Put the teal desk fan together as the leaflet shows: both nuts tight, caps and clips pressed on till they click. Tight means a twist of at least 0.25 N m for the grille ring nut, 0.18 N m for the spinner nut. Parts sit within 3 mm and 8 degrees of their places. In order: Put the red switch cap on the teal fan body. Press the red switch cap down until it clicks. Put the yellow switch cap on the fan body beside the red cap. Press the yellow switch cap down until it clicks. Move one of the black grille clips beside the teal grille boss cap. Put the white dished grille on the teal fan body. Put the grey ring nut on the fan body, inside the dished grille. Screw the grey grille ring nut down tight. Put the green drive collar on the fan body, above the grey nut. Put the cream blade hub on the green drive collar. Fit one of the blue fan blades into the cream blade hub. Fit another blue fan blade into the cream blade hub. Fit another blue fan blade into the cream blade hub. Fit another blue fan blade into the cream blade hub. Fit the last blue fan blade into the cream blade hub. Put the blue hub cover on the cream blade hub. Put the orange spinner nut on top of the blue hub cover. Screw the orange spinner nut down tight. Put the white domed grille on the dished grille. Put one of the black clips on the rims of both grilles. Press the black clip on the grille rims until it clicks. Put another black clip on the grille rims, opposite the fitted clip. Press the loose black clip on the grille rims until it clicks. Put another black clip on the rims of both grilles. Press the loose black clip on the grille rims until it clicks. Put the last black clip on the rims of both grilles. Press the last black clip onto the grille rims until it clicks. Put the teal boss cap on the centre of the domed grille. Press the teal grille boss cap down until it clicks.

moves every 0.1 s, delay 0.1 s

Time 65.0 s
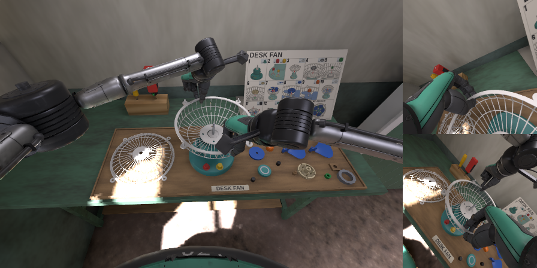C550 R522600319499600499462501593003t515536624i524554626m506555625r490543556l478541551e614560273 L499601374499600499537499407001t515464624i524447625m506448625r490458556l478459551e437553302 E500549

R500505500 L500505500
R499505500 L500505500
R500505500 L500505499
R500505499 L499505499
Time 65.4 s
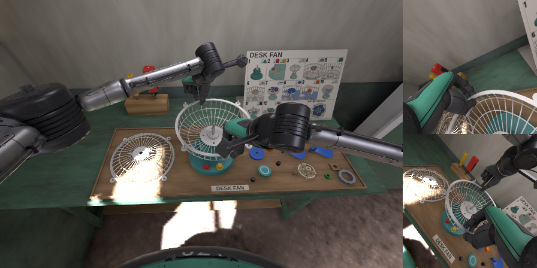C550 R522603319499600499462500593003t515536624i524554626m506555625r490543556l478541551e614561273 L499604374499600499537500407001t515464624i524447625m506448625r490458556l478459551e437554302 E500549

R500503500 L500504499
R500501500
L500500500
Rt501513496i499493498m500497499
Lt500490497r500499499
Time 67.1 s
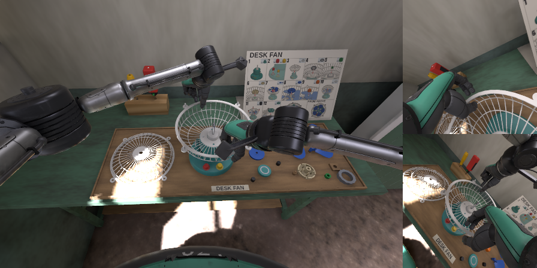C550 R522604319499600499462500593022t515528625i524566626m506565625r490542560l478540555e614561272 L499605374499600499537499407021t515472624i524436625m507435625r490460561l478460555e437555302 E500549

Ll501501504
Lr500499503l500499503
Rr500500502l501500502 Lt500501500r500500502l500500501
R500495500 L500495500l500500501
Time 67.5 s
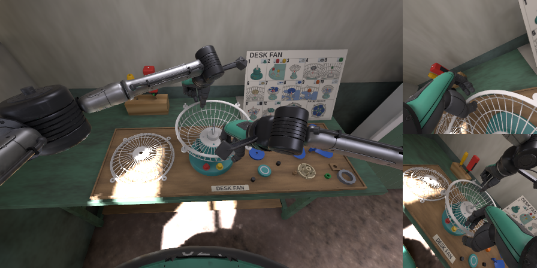C550 R522604319499600499462500593022t515528625i524565625m506565625r490539564l478540557e614561272 L499605374499600499537499407021t515471624i524435625m507435626r490459565l479461559e437555302 E500549

R500485500r500501501 L500485500r500501501
R501478500500501500500t500496500i500505500m500505500r500501501l500500501 L499477499i500499500
R504479501500502500500t500490500i500510500m500510500 L496476497500502500500e492488502
R512484504500505500500t500485500i500515500m500515500 L488480491500504500500e480490499
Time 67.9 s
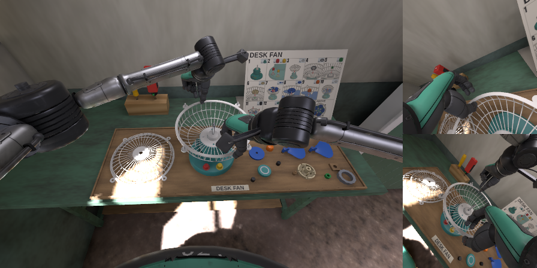C550 R523597320499600499463500593031t515524625i524570626m506570625r490540566l478540559e614559274 L499597374499600499537500407022t515472624i524434625m507435626r490460566l478461560e436552302 E500549

R525490509499509500500t500483500i500517500m500517500l500499501 L475484483500507500500e464495494
R537497513500514500500t500487500m500513500 L464488476500510500500e450499487
R547503514500517500500 L456491470500512500500e440499479
R552508513500518499500 L453493467499513500500
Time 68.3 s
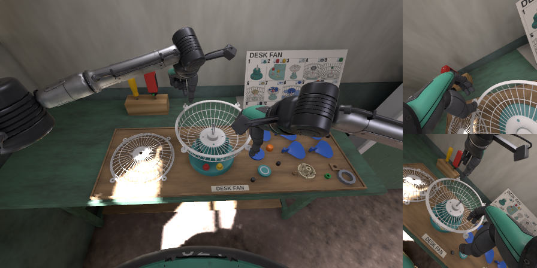C550 R536595324498600499480500598064t515507625i524586626m507587625r490540566l478539560e620554266 L486592365499600500525500403023t515472624i524434625m507435626r490460566l479461560e417550297 E500549

R554512511500519499500 L451494466499513500500
R554515509500519500500 L452495466499513500500
R554517506500519500500 L452495467499513500500
R553519504500519499500 L452496467499513500500
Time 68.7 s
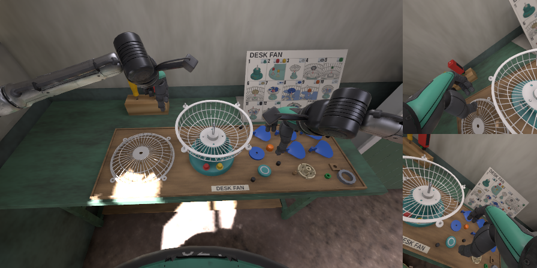C550 R559601329498600500507501600066t515506625i524587626m507587625r490540566l478539560e627547254 L467590351499600500507500400023t515472624i524434625m507435626r490460566l479461560e395549281 E500549

R552521501500519499500 L451495467500514500500
R551523499500518500500 L451495467500514500500
R551525497500518500500 L453495467499513500500
R551526496500519499500 L458496470499511500500
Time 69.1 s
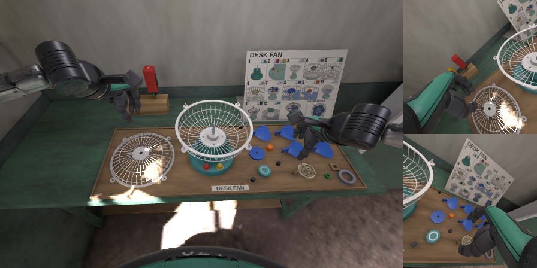C550 R580610329499600500532501595066t515506625i524587626m507587625r490540566l478539560e630541245 L447588338500600500488500401023t515472624i524434625m507435626r490460566l479461560e379543257 E500549

R550527495500519499500 L467497477499509500500
R549528494500519499500 L478498486499506500500
R548529493500519500500 L490499494
R548529493500519500500
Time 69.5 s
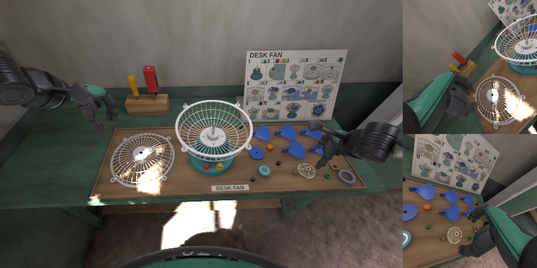C549 R600621327499600500557500582066t515506625i524587626m507587625r490540566l478539560e630538241 L437587331500600500479500402023t515472624i524434625m507435626r490460566l479461560e374537243 E500549

R548529493500519499500 L500500501500500500500
R548529492500518499500
R546528493500518499500
R541524495500516500500
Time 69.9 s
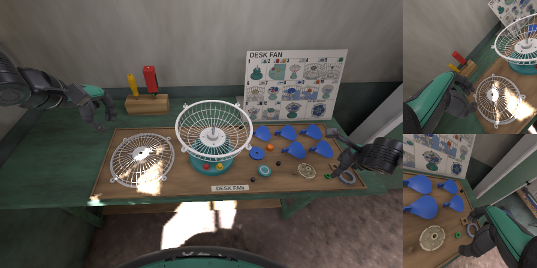C550 R620633324500600500576500565066t515506625i524587626m507587625r490540566l478539560e630540241 L437587331500600500479500402023t515472624i524434625m507435626r490460566l479461560e374537243 E500549

R533519497500513500500
R522512498500509499500
R510506500
hold
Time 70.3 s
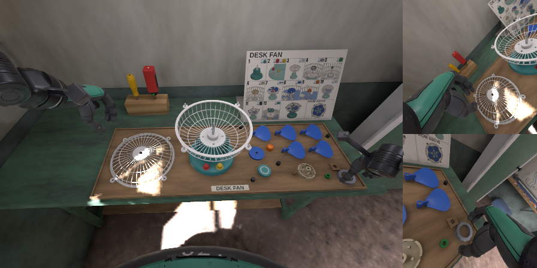C550 R630639323500600500584500554066t515506625i524587626m507587625r490540566l478539560e630542242 L437587331500600500479500402023t515472624i524434625m507435626r490460566l479461560e374537243 E500549

hold
hold
R500505500
R500512501
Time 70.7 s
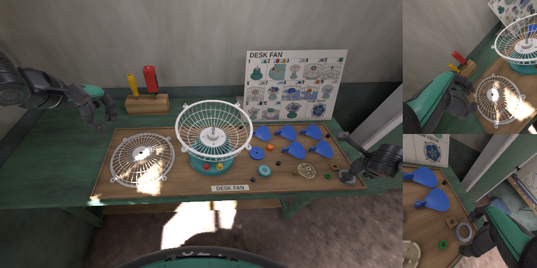C550 R630640323500600500584500554066t515506625i524587626m507587625r490540566l478539560e630543243 L437587331500600500479500402023t515472624i524434625m507435626r490460566l479461560e374537243 E500549

R500515501
R500513501
R500507500
hold
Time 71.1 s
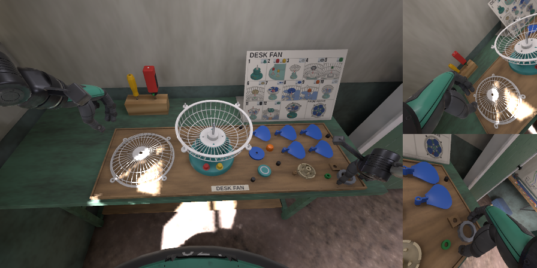C550 R630645324500600500584500554066t515506625i524587626m507587625r490540566l478539560e629546244 L437587331500600500479500402023t515472624i524434625m507435626r490460566l479461560e374537243 E500549

hold
Rt500501500i500498500m500497500
Rt500503500i500495500m500495500
R500500500m500495500
Rt500503500i500495500m500495500
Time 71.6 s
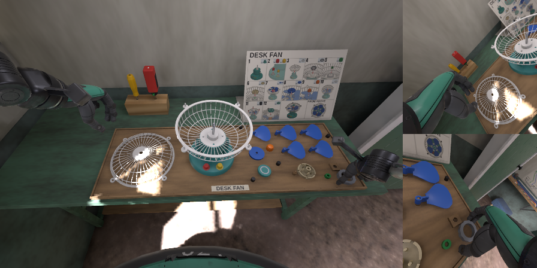C550 R630645324500600500584500554060t515508625i524583626m507583625r490540566l478539560e629546244 L437587331500600500479500402023t515472624i524434625m507435626r490460566l479461560e374537243 E500549

Rt500503500i500495500m500495500
Ri500495500m500495500
Rt500503500i500495500m500495500
Rt500503500i500495500m500495500
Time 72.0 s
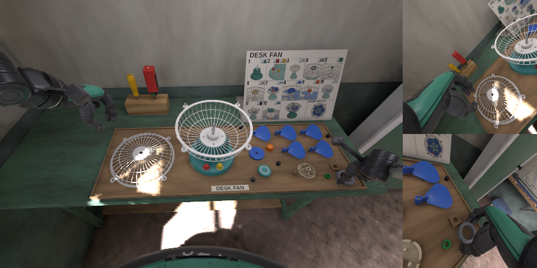C550 R630645324500600500584500554052t515511625i524577626m506578625r490540566l478539560e629546244 L437587331500600500479500402023t515472624i524434625m507435626r490460566l479461560e374537243 E500549

Rt500499500i500495500m500495500
Rt500502500i500499500m500499500
Rt500508499i499498499m500499499r500500498l501501499
Rt501512499i499498499m500498499r500500497l501501497
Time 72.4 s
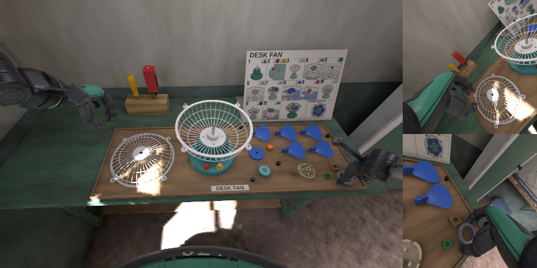C550 R630645324500600500584500554050t515510625i524575626m507576626r490540566l478539560e629546244 L437587331500600500479500402023t515472624i524434625m507435626r490460566l479461560e374537243 E500549

Rt501510499
Rt501509499i500494499m500494499r500500497l501500497
Rr500500497l501500498
Rl500500498
Ri499495500r500500497l500500498
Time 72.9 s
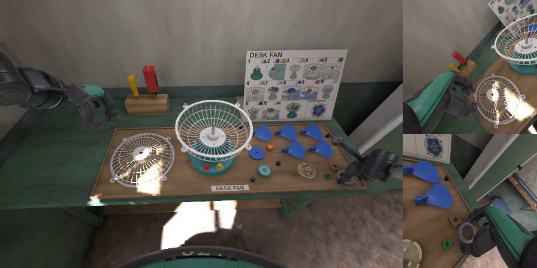C550 R630645324500600500584500554049t515511624i524575625m507576625r490540561l479540556e629546244 L437587331500600500479500402023t515472624i524434625m507435626r490460566l479461560e374537243 E500549

R500498500
R499488500500497500500r500501497l500501498
R495475501500493500500
R483466503500486500500
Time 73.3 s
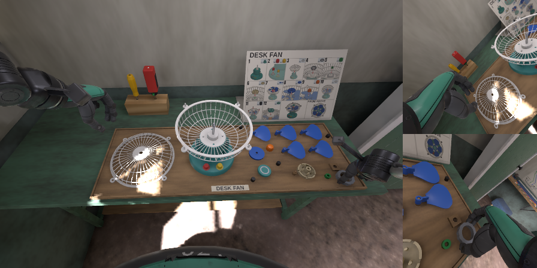C550 R629642324500600500583499556049t515511624i524575626m507575625r490541559l479540553e630543243 L437587331500600500479500402023t515472624i524434625m507435626r490460566l479461560e374537243 E500549

R470464506500480501500r500501498l500501498
R460465508500476501500
R455467510500475500500
R452470510500475500500t500510499r499501499
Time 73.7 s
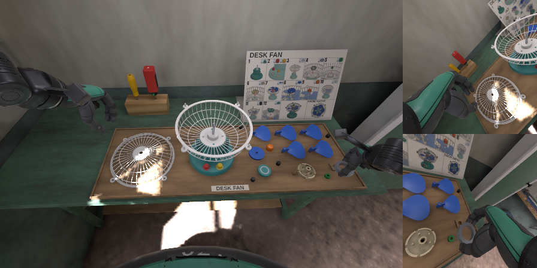C549 R617628326500600500563500577049t515511624i524575626m507575625r490542556l478541551e631536239 L437587331500600500479500402023t515472624i524434625m507435626r490460566l479461560e374537243 E500549

R452471510500475500500
R451472510500475501500
R450473510500474501500
R450474510500474500500
